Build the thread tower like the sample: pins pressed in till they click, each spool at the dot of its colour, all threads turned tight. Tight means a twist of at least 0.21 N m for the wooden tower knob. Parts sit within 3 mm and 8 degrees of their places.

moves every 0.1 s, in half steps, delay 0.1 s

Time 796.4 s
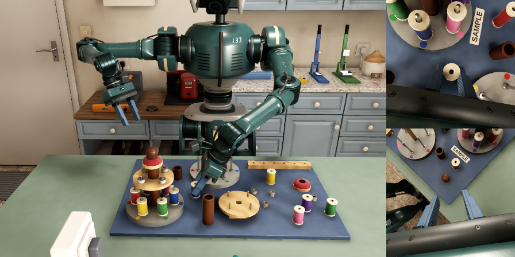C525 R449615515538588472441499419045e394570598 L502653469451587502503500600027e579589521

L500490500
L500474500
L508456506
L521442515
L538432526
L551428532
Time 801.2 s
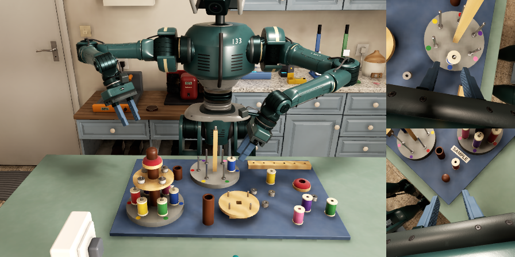C525 R449615515538588472441499419045e394571598 L542638497451587502503499600043e631577533

L586496453
L583510459
L579520468
L566526479
L548524488
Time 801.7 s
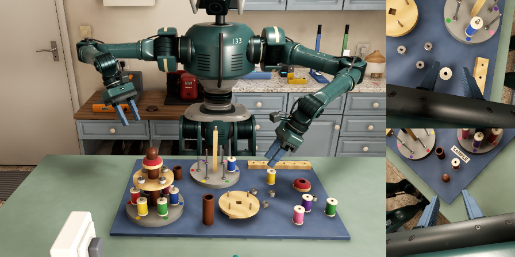C525 R449615515538588472441499419045e394571598 L563639488450587502503499600043e640578541

L529520496
L512516499
L503510499
hold
hold
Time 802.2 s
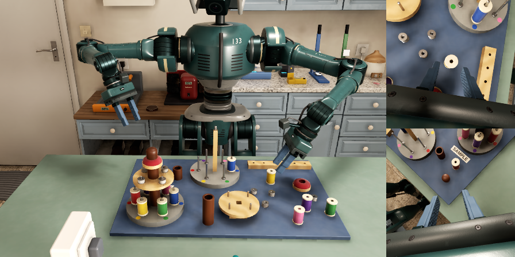C525 R449615515538588472441499419045e394571598 L569644487450587502503499600043e642580543

hold
Re500486500 L488518501e490500493
L478538500e482508487
L475544501
L479536501
L487520500
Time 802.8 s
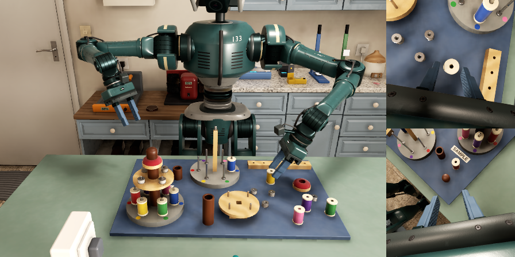C525 R449615515538588472441500419045e394569598 L565650487451587503503499600043e639581541

L493510501
hold
hold
L500500500500500500460
L500500500500500500460
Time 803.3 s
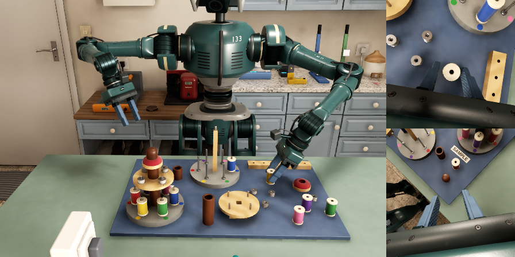C525 R449615515538588472441499419045e394569598 L563653487451587502503499600043e638583540

L500500500500500500460
hold
hold
hold
L500498500
L498482499500502500500
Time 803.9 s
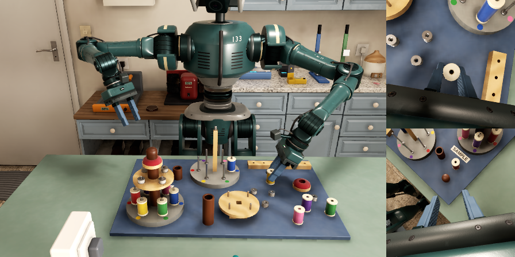C525 R449615515538588472441499419045e394569598 L563653487451587502503499600027e638583540

L492464498500506500500
L473448496500514500500
L450440493500522500500
L429434489500530500500
L416436489500536500500
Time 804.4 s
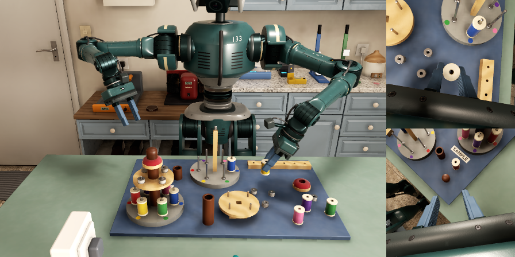C525 R449615515538588472441499419045e394569598 L556641486451587508515499599027e635580537

L410442493500536500500
L405450493500536500500
L402458496500534500500
L397466500500530500500e400484463
L400482508500520500500e407484472
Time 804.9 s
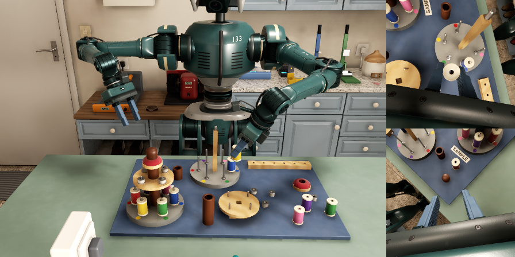C525 R449615515538588472441499419045e394569598 L531627484457587524546499589027e612575523

L405498515500510500500e423498484
L424518518499504502500e443510489
L446530518
L474534512
L490526506
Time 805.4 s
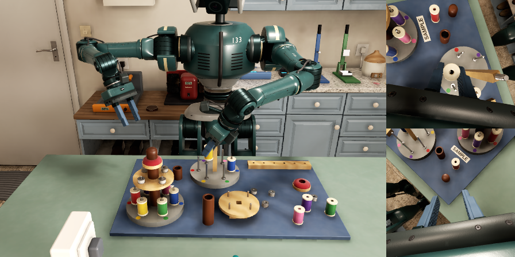C525 R449615515538588472441499419045e394570598 L511630488458587527553499585027e594575519

L499516502
hold
hold
L500506500
L500510500
L500512500
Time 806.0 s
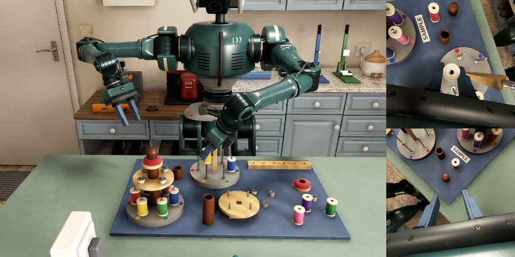C525 R449615515538588472441499419045e394570598 L511633488458587527553499585027e593577519

L500512500
L500520500
L500528500
L500536500
L500542500
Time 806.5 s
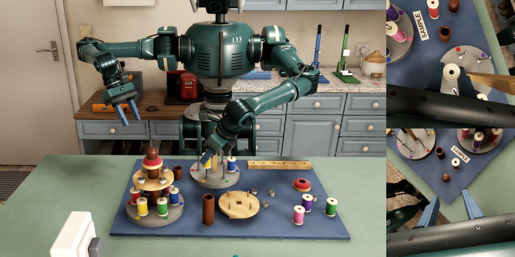C525 R449615515538588472441499419045e394570598 L511638488458587527553499585027e593580519

L500542500
L501532498
L500522500
L500514500
hold
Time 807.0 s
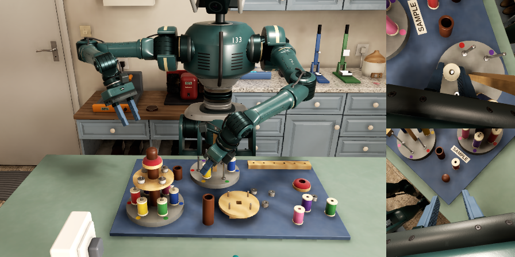C525 R449615515538588472441499419045e394570598 L511647488458587527553499585027e591585520

hold
hold
L500500500501500498512
hold
L500500500500500500500
hold
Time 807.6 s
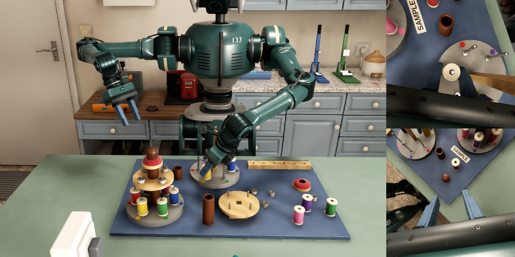C525 R449615515538588472441499419045e394570598 L511648488459587527553499585036e591585520

L502492501500498500500
L504474497500494500500
L515454487500488500504
L531440473500478500500
L548436461500470500500
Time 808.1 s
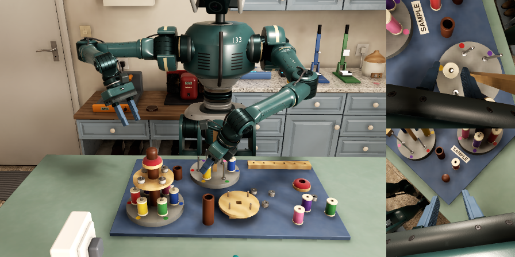C525 R449615515538588472441499419045e394570598 L512643487457587525549499587043e594582520

L560438452500464500500
L565448450500464500500
L571460448500462500500
L573476447500462500500
L575490448500462500500
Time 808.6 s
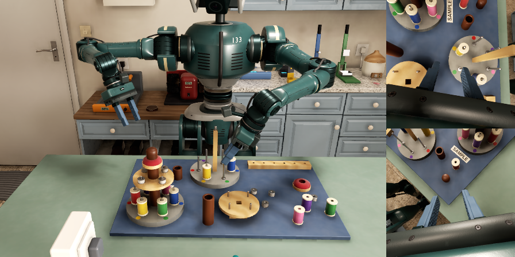C525 R449615515538588472441499419045e394570598 L528629475452587510520499598043e608574522

L573500452500462500500
L576508451500462500500
L575514452500462500500
L575520452500462500500e530500515
L575526452500462500500e525498512
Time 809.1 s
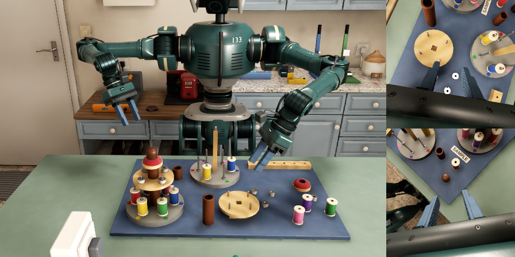C525 R449615515538588472441499419045e394570598 L547629462451587493485499599043e619574526

L576530451500462500500e521504512
L575532448500464500500
L577536444498464499500
L569538447499466497500
L557534453500472500500
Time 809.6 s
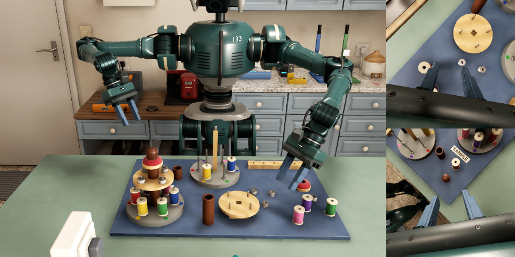C525 R449615515538588472441499419045e394569598 L567637449456587477453499588043e623576528

L538530463500480500500
L521524475500486500500
L508514488
L503506495
L501500498498498499500
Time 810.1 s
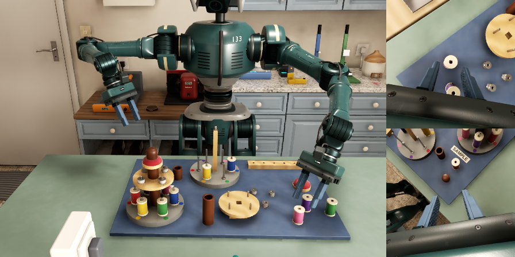C525 R449615515538588472441499419045e394569598 L577644440461587471439499579043e619580527

hold
hold
L500500500
L495512497
L487530491
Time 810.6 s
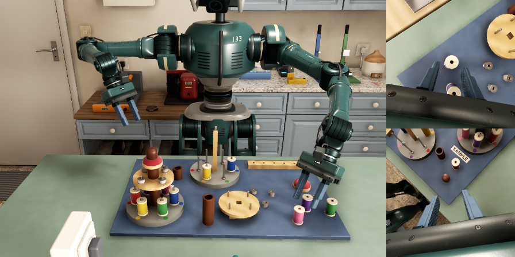C525 R449615515538588472441499419045e394569598 L577644440461587470438500578043e620580527

L481540488
L484538488
L487528489
L492518494
hold
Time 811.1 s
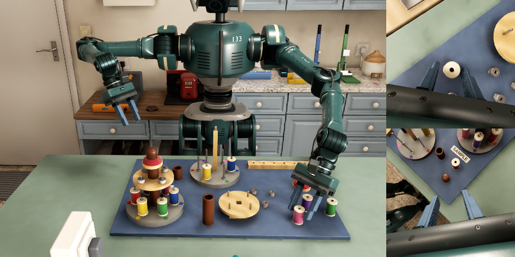C525 R449615515538588472441499419045e394569598 L573652438461587470438500578043e612585525

L500502500
L500500500500500500460
L500500500500500500460
L500500500500500500461
hold
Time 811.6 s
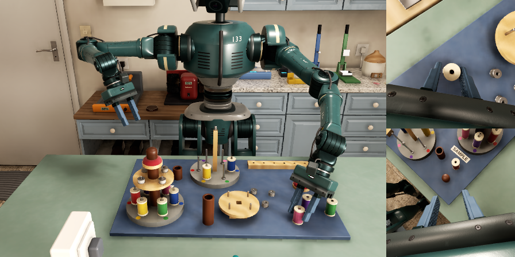C525 R449615515538588472441499419045e394569598 L573653437461587470438500579030e611585524

hold
hold
L500498500
L499484502
L495470506
L484462523
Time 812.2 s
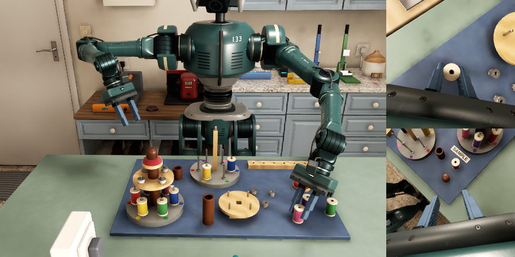C525 R449615515538588472441499419045e394569598 L572651438461587470438500578026e612585524

L471462544
L459460564
L449460580
L444462586
L443464588
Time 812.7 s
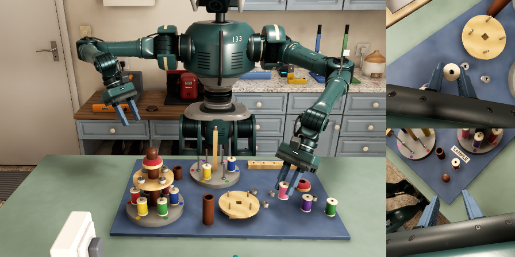C525 R449615515538588472441499419045e394569598 L563641453462587469438500578026e624576529

L445466589
L446466591e520464510
L448466590e510466507
L450468591e506472505
L453476595e506480505
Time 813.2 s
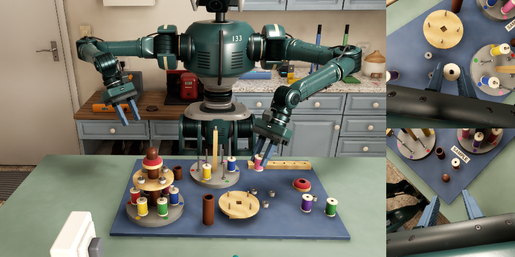C525 R449615515538588472441499419045e394568598 L549631476461587469438500578026e631566533

L453480595e499480502
Re500502500 L449488593e488490492
L440494589e473496482
L436498580
L440504571
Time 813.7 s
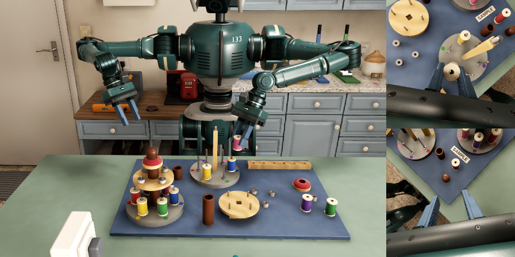C525 R449615515538588472441499419045e394569598 L535628500461587469438500578026e629562532

L453510555
L468520538
L483526521
L492524507
hold
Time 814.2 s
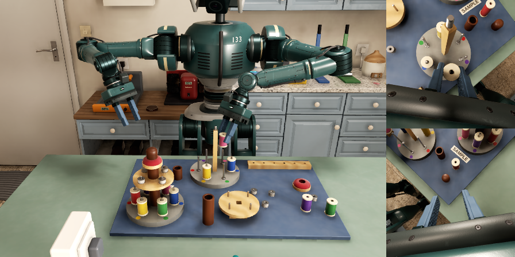C525 R449615515538588472441499419045e394569598 L526632511461587469438500578026e620566526

L501504498
hold
hold
L500506500
L500510500
L500512500
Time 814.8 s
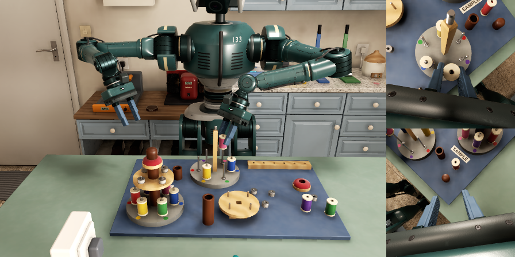C525 R449615515538588472441499419045e394569598 L526633510461587469438500578026e620567526

L500512500
L500518500
L500526500e496510498
L500538500e496518498
L500544500e492524498
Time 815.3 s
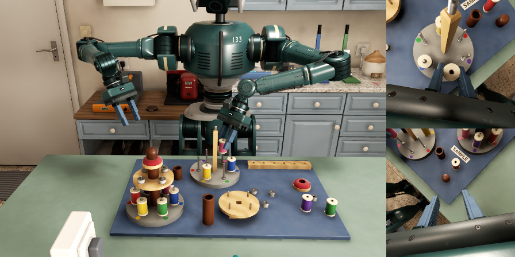C525 R449615515538588472441499419045e394569598 L526638510461587469438500578026e620570526

L500542500
L500532500
L500522500
L500514500
hold
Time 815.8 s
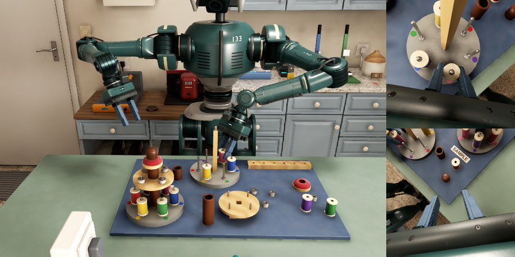C525 R449615515538588472441499419045e394569598 L526647511461587470438500578026e618575526

hold
hold
L500500500500500500513
hold
hold
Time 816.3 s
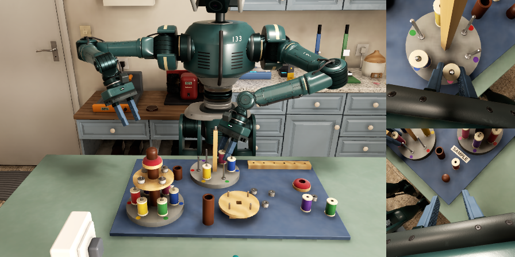C525 R449615515538588472441499419045e394569598 L526648511461587469438500578032e618576526

hold
L502490501
L504472502
L508454502500500500504
L515440501
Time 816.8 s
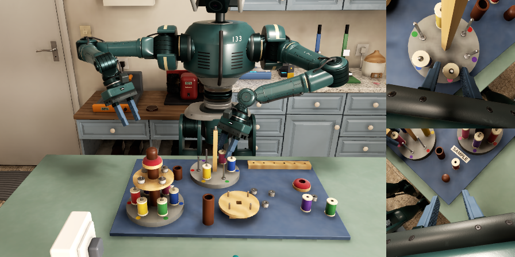C525 R449615515538588472441499419045e394569598 L526644511461587469438500578039e619575526

Re501500498 L530442493e532454516
L548456479
L563472460500504500500
L576484442500506500500
L576490428500508500500
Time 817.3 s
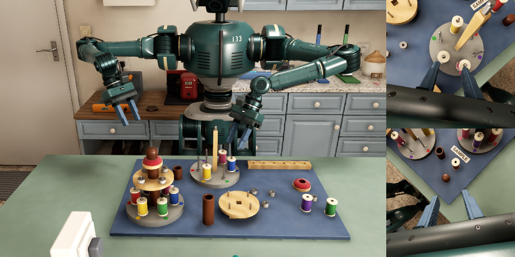C525 R449615515538588472441499419045e394569598 L538633505461587470439500579043e629565532

L571492419500510500500
L565494414500510500500
L562494410500510500500
L563500413501510498500e504504504
Re500500500 L566508417501512498500e498510499
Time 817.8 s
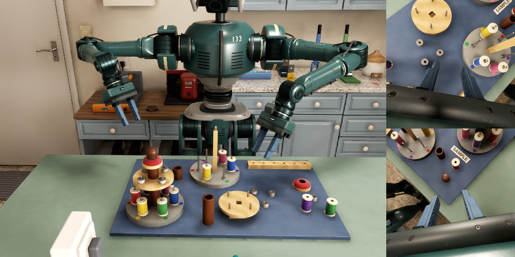C525 R449615515538588472441499419045e394569598 L556631483458587474446499584043e638564539

L569514420498510499500e497518496
L572522427498510499500
L577532431
L578534434500504500500
L571534444
